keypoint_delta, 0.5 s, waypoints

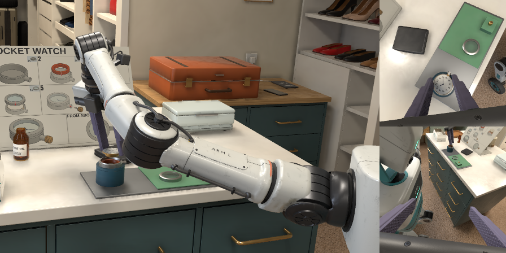R 667 237 1142, -75 66 7, 12 3 99, 128. L -152 432 1268, 17 94 29, 87 -1 -49, 44. Base. Camera 527, 2 28 96, 100 -7 0

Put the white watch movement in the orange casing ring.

R500500500 L499510498493500504503499498 B500500500
